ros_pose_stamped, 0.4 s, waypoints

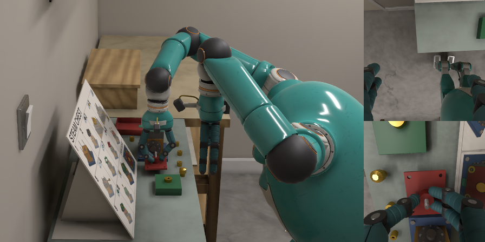R 456 -33 47, -1 -1 -100, 99 11 -1, 12, tips 0 -14 145, 12 14 146, -12 15 147. L 316 310 220, 0 -1 -100, 0 -100 1, 126, tips 0 75 145, 12 -74 147, -12 -74 147. Camera 350 1574 792, 2 -93 -36, -100 -4 4
right_pose: {position: {x: 0.4557, y: -0.0326, z: 0.0472}, orientation: {x: 0.668, y: 0.744, z: -0.007, w: 0.001}}
right_gripper: {position: 0.0119}
right_thumb: {thumb_x: 0.0000, thumb_y: -0.0143, thumb_z: 0.1448}
right_index: {index_x: 0.0115, index_y: 0.0143, index_z: 0.1461}
right_middle: {middle_x: -0.0115, middle_y: 0.0150, middle_z: 0.1467}
left_pose: {position: {x: 0.3162, y: 0.3098, z: 0.2198}, orientation: {x: 1.000, y: 0.000, z: 0.001, w: 0.003}}
left_gripper: {position: 0.1261}
left_thumb: {thumb_x: 0.0000, thumb_y: 0.0751, thumb_z: 0.1454}
left_index: {index_x: 0.0115, index_y: -0.0740, index_z: 0.1466}
left_middle: {middle_x: -0.0115, middle_y: -0.0740, middle_z: 0.1466}

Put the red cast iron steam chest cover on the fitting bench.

right_pose: {position: {x: 0.4550, y: -0.0305, z: 0.0258}, orientation: {x: 0.668, y: 0.744, z: -0.005, w: 0.000}}
right_gripper: {position: 0.0000}
right_thumb: {thumb_x: 0.0000, thumb_y: -0.0004, thumb_z: 0.1386}
right_index: {index_x: 0.0115, index_y: 0.0032, index_z: 0.1417}
right_middle: {middle_x: -0.0115, middle_y: 0.0021, middle_z: 0.1420}
left_pose: {position: {x: 0.3158, y: 0.3093, z: 0.2199}, orientation: {x: 1.000, y: 0.000, z: 0.001, w: 0.003}}
